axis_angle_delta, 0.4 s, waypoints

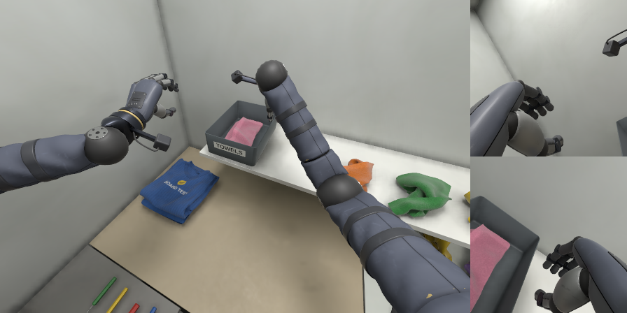R 704 -133 532, 18 -9 -98, 87 -44 20, 34, tips 15 22 124, 21 71 125, 4 71 125, -13 72 121, -27 74 109. L 610 173 629, 84 -22 -50, -48 13 -87, 40, tips 15 -19 124, 21 -74 125, 4 -74 125, -13 -75 121, -27 -77 109. Base. Head 0 43. Camera 136 2 855, 73 0 -68, 0 -100 0

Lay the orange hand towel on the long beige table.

right position: -0.3 -0.3 0.2; rotation: 0.69 -0.72 0.10 0.2; gripper: 3.4; thumb: 0.0 0.0 0.0; middle: 0.0 0.0 0.0; ring: 0.0 0.0 0.1; little: 0.0 0.0 0.0
left position: -0.3 -0.3 0.1; rotation: 0.58 -0.70 0.41 0.2; thumb: 0.1 0.1 0.0; index: 0.0 -0.1 0.0; middle: 0.0 0.0 0.0
base: -6.3 0.6 -12.6
head: 0.1 0.0
